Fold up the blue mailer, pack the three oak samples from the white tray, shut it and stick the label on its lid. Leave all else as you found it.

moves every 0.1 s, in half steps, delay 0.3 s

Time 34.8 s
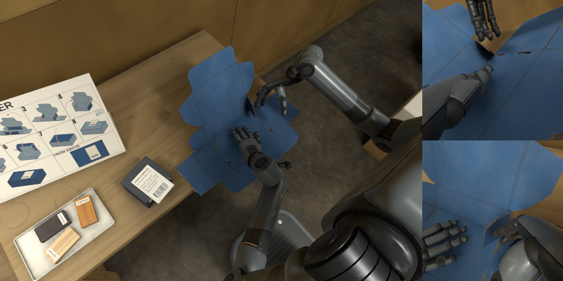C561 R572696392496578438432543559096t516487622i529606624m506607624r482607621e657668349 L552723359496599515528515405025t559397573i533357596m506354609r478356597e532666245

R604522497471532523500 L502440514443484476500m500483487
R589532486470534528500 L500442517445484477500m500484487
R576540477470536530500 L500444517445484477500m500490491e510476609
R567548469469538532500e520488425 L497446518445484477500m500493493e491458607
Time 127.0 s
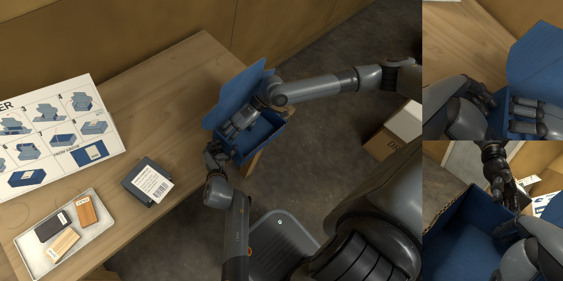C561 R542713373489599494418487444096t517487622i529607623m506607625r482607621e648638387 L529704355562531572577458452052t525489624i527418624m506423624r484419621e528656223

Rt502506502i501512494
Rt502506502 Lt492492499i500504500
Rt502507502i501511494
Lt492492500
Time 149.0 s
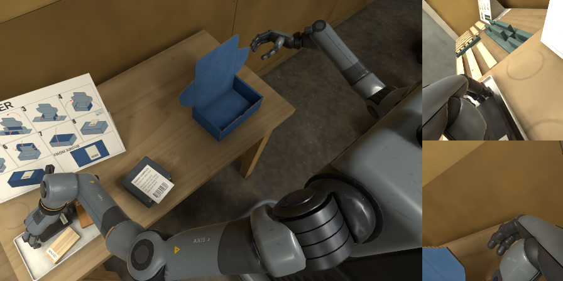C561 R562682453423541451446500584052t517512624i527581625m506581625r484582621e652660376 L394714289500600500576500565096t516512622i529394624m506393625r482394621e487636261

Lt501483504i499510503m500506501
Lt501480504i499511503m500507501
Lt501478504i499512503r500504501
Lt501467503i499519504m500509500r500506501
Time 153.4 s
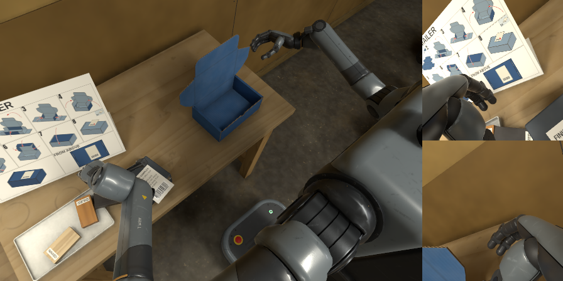C561 R562682453423541451446500584052t517512624i527581625m506581625r484582621e652660376 L437690315495600492576499435067t517494624i527411625m506411625r484410621e491605226

L496506492496542502500
L497514490496538502500
L498532493494528501500
L500546497497516500500
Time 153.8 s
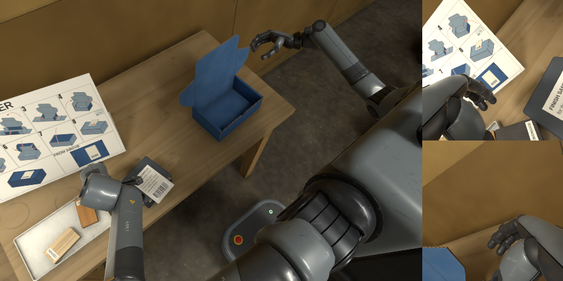C561 R562682453423541451446500584052t517512624i527581625m506581625r484582621e652660376 L437691313491599490551496414069t517496623i527410625m506410625r484410621e490598228

L501536498500508500500
hold
hold
hold
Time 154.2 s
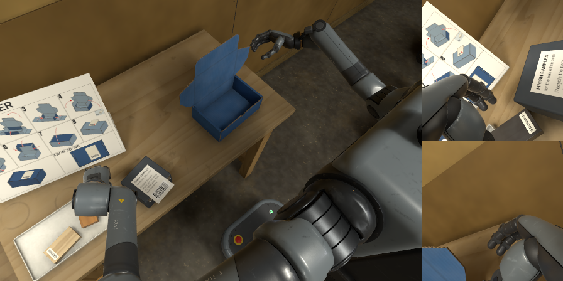C561 R562682453423541451446500584052t517512624i527581625m506581625r484582621e652660376 L436697312488599490532494405070t517496623i527410625m506410625r484410621e489600230

hold
hold
L498498499
hold
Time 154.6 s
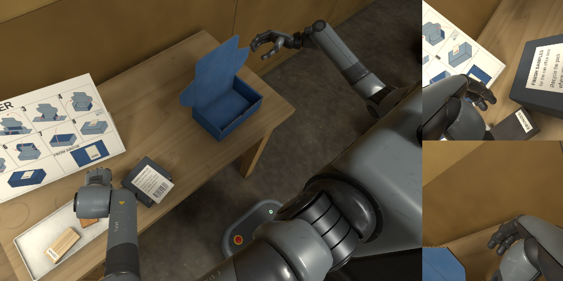C561 R562682453423541451446500584052t517512624i527581625m506581625r484582621e652660376 L436699311487599490531494405070t517496623i527410625m506410625r484410621e489601230

hold
hold
L500522497
L497546498
L497552498501500498500
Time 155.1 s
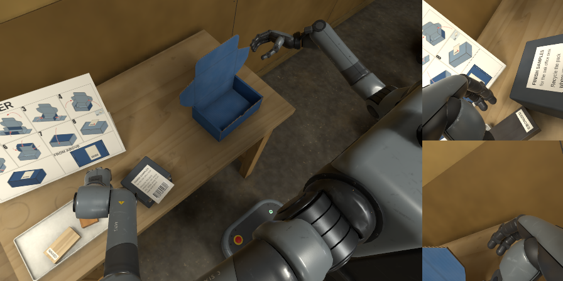C561 R562682453423541451446500584052t517512624i527581625m506581625r484582621e652660376 L436698311487599490531494405070t517496623i527410625m506410625r484410621e489600230

L496546499
L498540499
L500534500
L500520500
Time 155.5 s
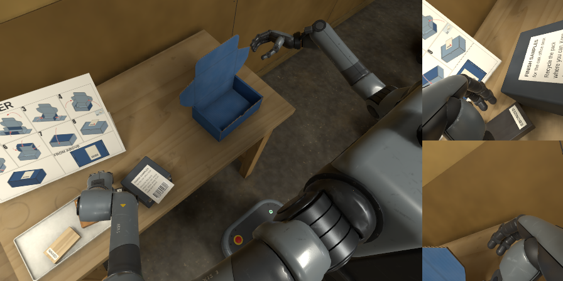C561 R562682453423541451446500584052t517512624i527581625m506581625r484582621e652660376 L436706311488599490531494405070t517496623i527410625m506410625r484410621e489607231

hold
hold
Lt500497500i500502500m500503500r500503500
Lt500495501i500501500m500501500r500504500
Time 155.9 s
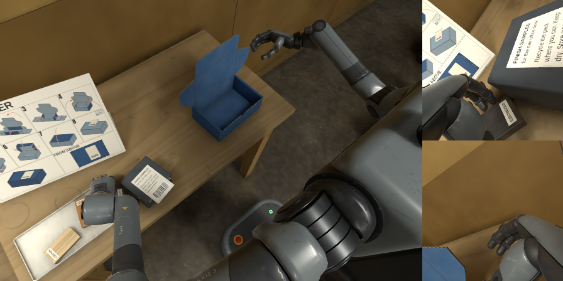C561 R562682453423541451446500584052t517512624i527581625m506581625r484582621e652660376 L435713311488599491531495405070t517496623i527410625m506410625r484410621e489613232

Lt500488500i500505500m500503500
Lt500498500i500500499m500501500
Lt500494500i500504500m500503500r500503500
Lt500503500i500502500
Lt500497500i500503500m500501500r500504500
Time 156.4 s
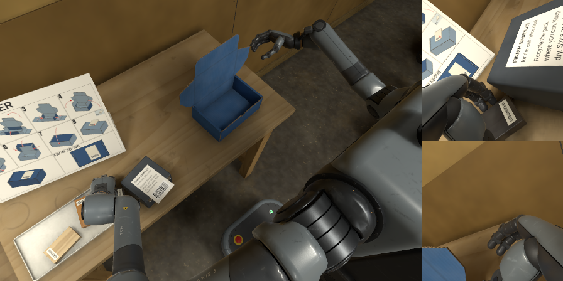C561 R562682453423541451446500584052t517512624i527581625m506581625r484582621e652660376 L435713311488599491531495405062t517491624i527412625m506412625r484413621e489613232

Lt500490499i500506500m500503500
Lt500501500i500501500m500501500
Lt500495500i500505500m500504500
Lt500502500i500501500r500503500
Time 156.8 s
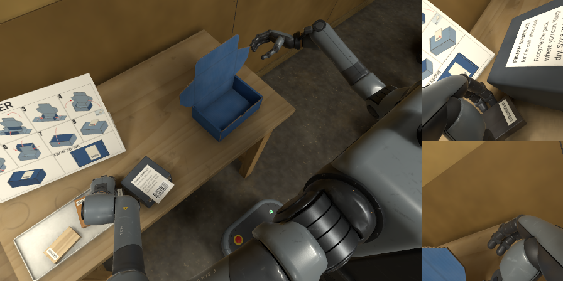C561 R562682453423541451446500584052t517512624i527581625m506581625r484582621e652660376 L435713311488599491531495405055t517487624i527416625m506414625r484417621e489613232

Lt500498500i500502500m500501500
L500502500t500494500i500504500m500501500r500505500
Lt500489499i500506500m500502500
Lt500492499i500504500m500501500r500501500
Lt501490498i500506499m500502499r500502500
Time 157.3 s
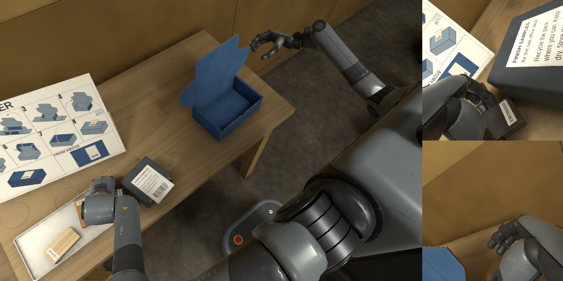C561 R562682453423541451446500584052t517512624i527581625m506581625r484582621e652660376 L435713311488599491531495405048t517484624i527420625m506418625r484420621e489613232

Lt501487498i499508499m500503499
Lt501484497i499509499m500504499
Lt502475494i499515498m500506499r500504499
Lt502471493i499517497m500507499r500505499
Li499518497m500508499
L500496500i499517497
L496478499t503474494i499516498m500507499
L493454500t503476494i499514498m500506499r500504500
L487436501502500497500t502478495i499513498m500505499
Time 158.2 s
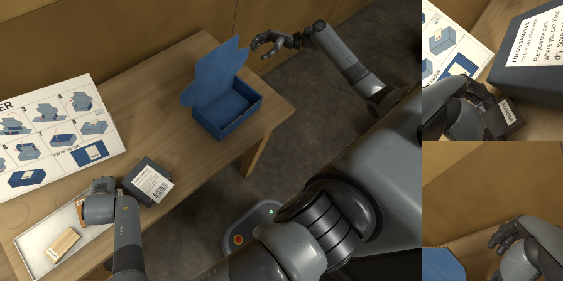C561 R562682453423541451446500584052t517512624i527581625m506581625r484582621e652660376 L435713311488599491531495405044t516482623i526421625m506421624r485421621e489613232

L486430499506500492500t502479496i499512498m500504499r500503500
L487432498509502487500t502480496
L492438497513502482500t502481496i499511498
L497456500512502484500
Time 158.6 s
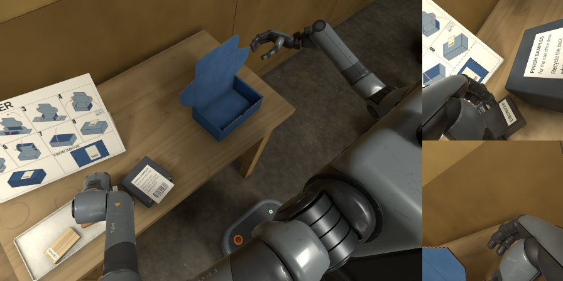C561 R562682453423541451446500584052t517512624i527581625m506581625r484582621e652660376 L433703311490599492531495405044t517482623i526421625m506421624r485421621e488606231

L502480501
Lt501480496i499512498
Li499513498m500505499
hold
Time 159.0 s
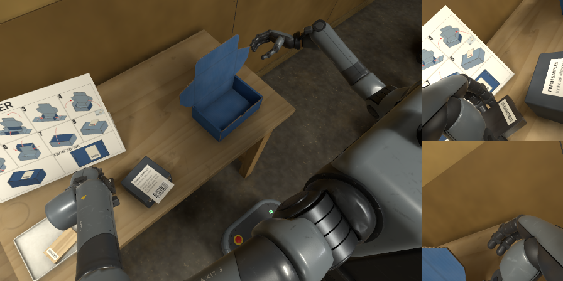C561 R562682453423541451446500584052t517512624i527581625m506581625r484582621e652660376 L432692311499600500530500404045t517482623i526421624m506420624r485421621e488596232

L527488520500496500500
L569472548500492500500t502479496
L595470567500492500500
L600482570500492500500
L601494571500490500500e501544491
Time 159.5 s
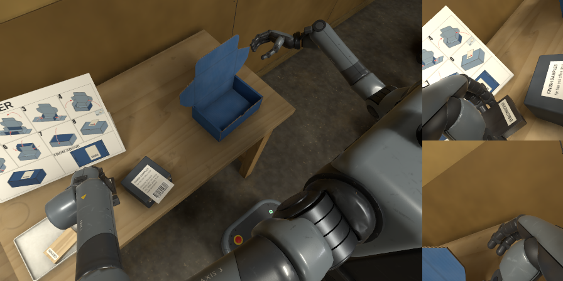C561 R562682453423541451446500584052t517512624i527581625m506581625r484582621e652660376 L434691312500600500531500405045t517482623i526421624m506421624r485421621e488595231

L602500574502490501500
L605498577502490501500
L606494579502490501500
L607494581503490500500
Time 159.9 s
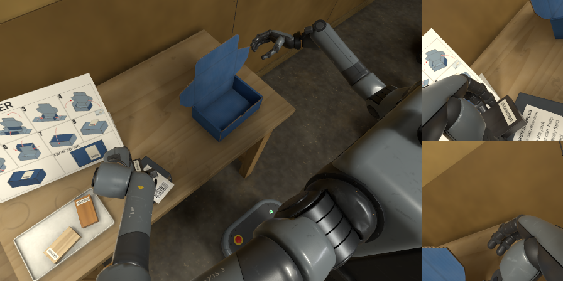C561 R562682453423541451446500584052t517512624i527581625m506581625r484582621e652660376 L455687327500600499536499407045t517482624i526421624m506421624r485421621e489596230

L608496579503490500500
L606498579500488500500
L603498583500486500500e507598592
L601498586500484500500e513588608
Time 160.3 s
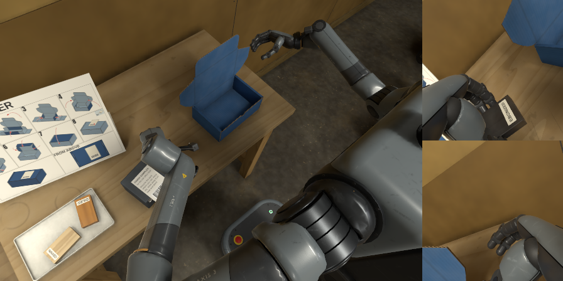C561 R562682453423541451446500584052t517512624i527581625m506581625r484582621e652660376 L478687344500600500544500410045t517482624i526421624m506421624r485421621e488616234

L601498589500482500500e524582619
L597500588500482500500e534570624
L591504586500484500500e539554623
L585508587500484500500e546542620
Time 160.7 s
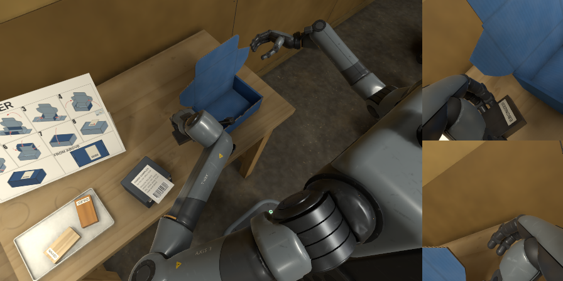C561 R562682453423541451446500584052t517512624i527581625m506581625r484582621e652660376 L500686362500600500553500415045t517482624i526421624m506421624r485421621e490638253

L575510587500486500500e550528611
L569512585502490501500e552514602
L569514585503490500500e557506598
L554512569501492498500
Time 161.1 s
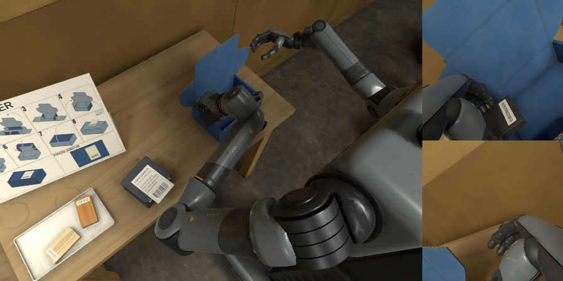C561 R562682453423541451446500584052t517512624i527581625m506581625r484582621e652660376 L520687381500600500564500423045t517482624i526421624m506421624r485421621e498650280

L528506536
hold
hold
hold
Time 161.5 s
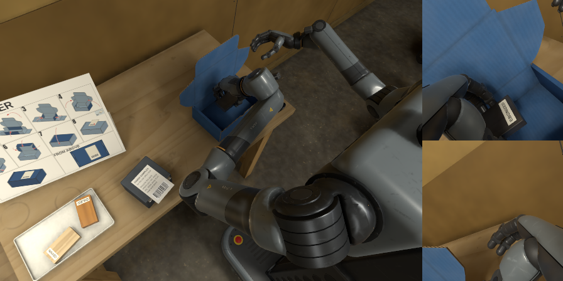C561 R562682453423541451446500584052t517512624i527581625m506581625r484582621e652660376 L534690399500600500570500428045t517482624i526421624m506421624r485421621e510652301

hold
L499538504
L497576508
L494592505
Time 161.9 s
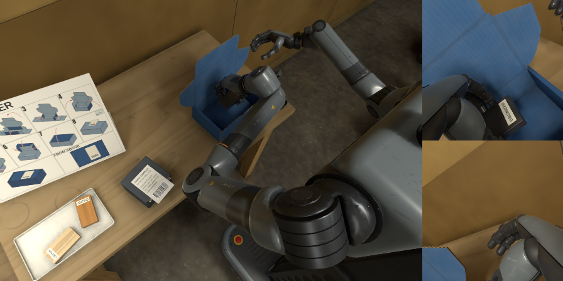C561 R562682453423541451446500584052t517512624i527581625m506581625r484582621e652660376 L535690400500600500570500428045t517482624i526421624m506421624r485421621e511652302

L492584504e512510497
L495570504e510506500
L498554503t502484497i499509499m500503500e510506503
L500530500t500495500i500503500m500501500r500501500
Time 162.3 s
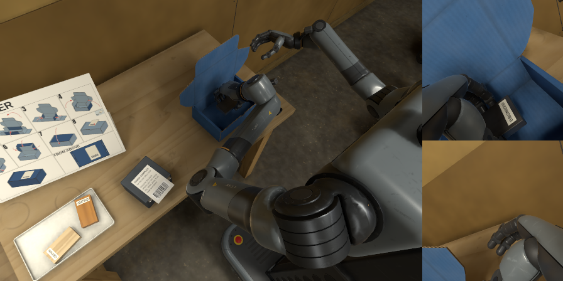C561 R562682453423541451446500584052t517512624i527581625m506581625r484582621e652660376 L534703401500600500570500428045t517482624i526421624m506421624r485421621e513654300

Lt500501500i500499500m500499500r500499500
Lt500501500i500499500m500499500r500498500
Lt500502500i500498500m500498500r500498500
Lt500502500i500498500m500498500r500497500
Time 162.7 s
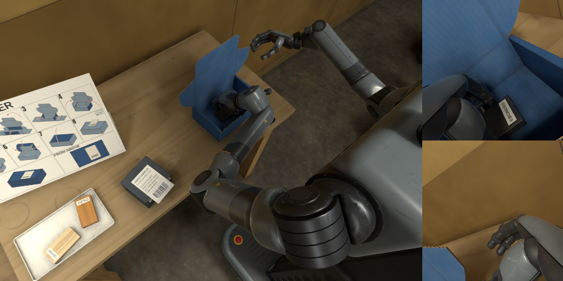C561 R562682453423541451446500584052t517512624i527581625m506581625r484582621e652660376 L534715402500600500569500428046t517483624i527421625m506420625r485421621e515655301

Lt500508500i501495500m500495500r500495500
Lt500512500i501493500m500493500r499494500
Lt500513499i500495500m500495500
Lt500510499i500499500r500498500
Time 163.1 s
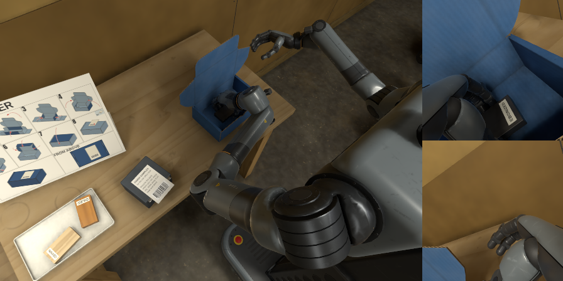C561 R562682453423541451446500584052t517512624i527581625m506581625r484582621e652660376 L534715402500600500570500428049t517484624i527418625m506418625r484418621e515656301

Lt500503500
Lt500497500
L500494500t500497500i500499500m500497500r500499500
L502458497t500498500
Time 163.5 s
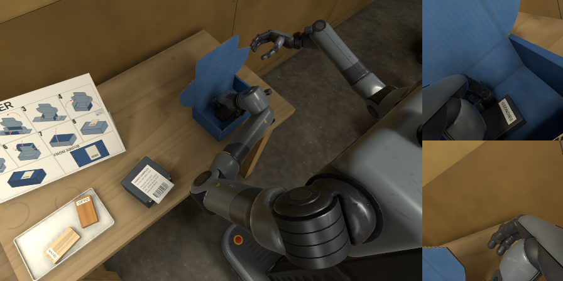C561 R562682453423541451446500584052t517512624i527581625m506581625r484582621e652660376 L534715401500600500570500428068t517497623i527412625m506412624r484412621e515656300

L505416494m500499500r500499500
L502400487m500501500e477484501
L495406476499498502500e474484496
L475424457
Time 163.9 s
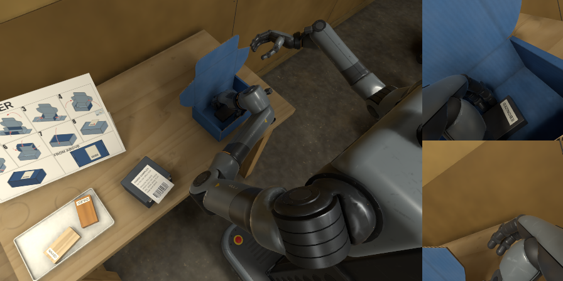C561 R562682453423541451446500584052t517512624i527581625m506581625r484582621e652660376 L534711401500600500570500428067t517495623i527412625m506410625r484412621e514655300

L454448434500496500500
L435470416500494500500
L424482407498492499500e455492405
L417490407497492500500e457484399
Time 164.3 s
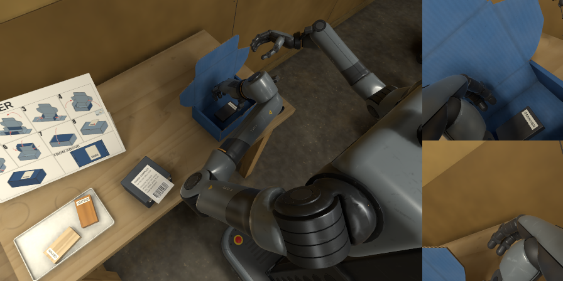C561 R562682453423541451446500584052t517512624i527581625m506581625r484582621e652660376 L532692396500600500570500429067t517495623i527412625m506411625r484411621e508653297

L413496409499492502500e463478394
L410500412499490502500e471472394
L408502413498490499500e477462396
L406502414498492499500e481454397
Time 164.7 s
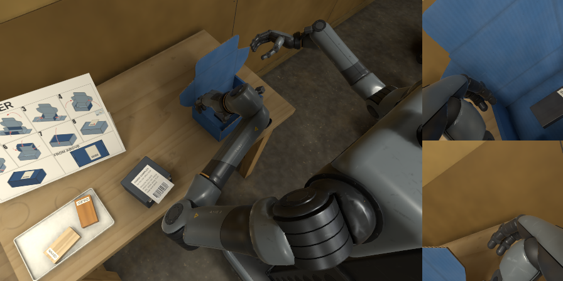C561 R562682453423541451446500584052t517512624i527581625m506581625r484582621e652660376 L516687377500600500574500433067t517495623i527412625m506411625r484411621e499651277

L406502414499492502500e486446401
L408500416e491436404
L407498417500498500500e496426408
L405498416e498416414
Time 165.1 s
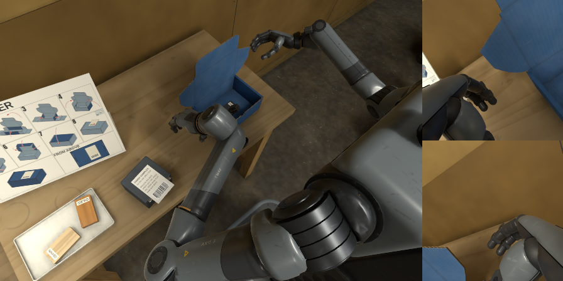C561 R562682453423541451446500584052t517512624i527581625m506581625r484582621e652660376 L497687358500600500578500437067t517495623i527412625m506411625r484411621e494644254

L408500416e503412425
L408500416e507410436
L405500416e508410451
L407500417e508414466
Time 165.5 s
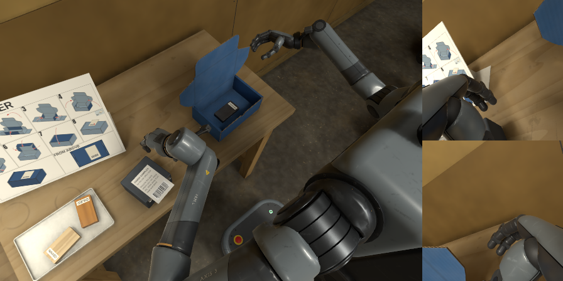C561 R562682453423541451446500584052t517512624i527581625m506581625r484582621e652660376 L476687340500600500579500439067t517495623i527412625m506411625r484411621e493628234

L407502417e509418474
L407506417e506428485
L407510417e505442494
L408520418
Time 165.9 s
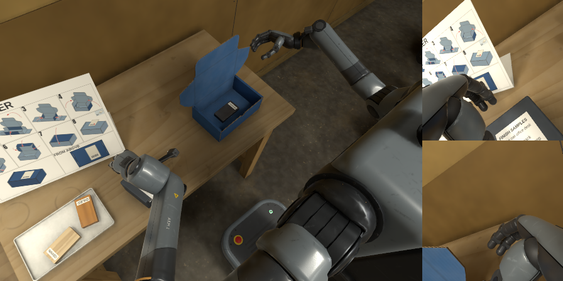C561 R562682453423541451446500584052t517512624i527581625m506581625r484582621e652660376 L456687321500600500579500439067t517495623i527412625m506411625r484411621e494608223

L408528418
L410532420
L412532421
L417530427
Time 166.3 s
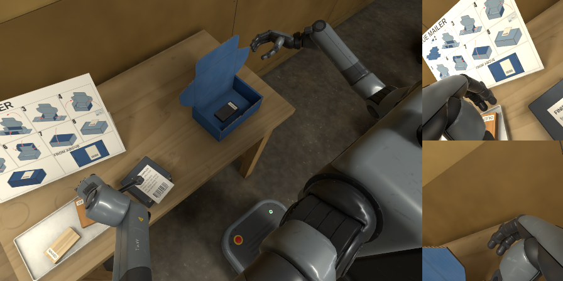C561 R562682453423541451446500584052t517512624i527581625m506581625r484582621e652660376 L436689303500600500579500439067t517495623i527412625m506411625r484411621e495596221

L425526433
L444520452
L470510476
hold
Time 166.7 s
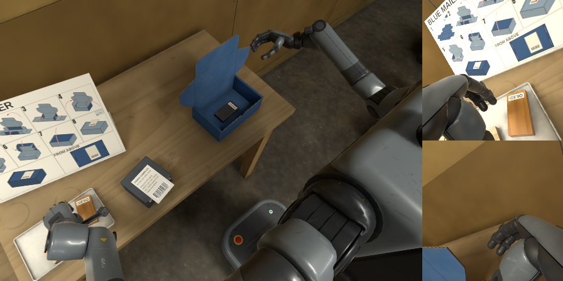C561 R562682453423541451446500584052t517512624i527581625m506581625r484582621e652660376 L418696286500600501579500439067t517495623i527412625m506411625r484411621e493597224

hold
hold
L492530494t500497500i500501500r500503500
L484562491500498500500t500493500i500503500m500502500
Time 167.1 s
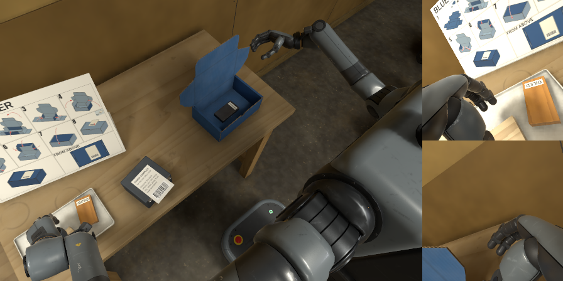C561 R562682453423541451446500584052t517512624i527581625m506581625r484582621e652660376 L410699280500600500579501439067t517495623i527412625m506411625r484411621e491598227

L488574493t500498500i500502500r500501500
L492564497t500496500i500503500r500501500
L498538499t500501500i500501500m500502500
hold
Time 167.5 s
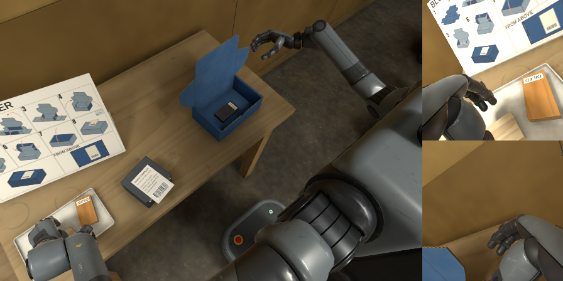C561 R562682453423541451446500584052t517512624i527581625m506581625r484582621e652660376 L409705279500600500580500440063t517492623i527413625m506412625r484414621e490605228

Lt499503500
Lt499500500i500502500m500503500r500503500
Lt500496500m500501500
Lt500492500i500504500m500501500r500502500
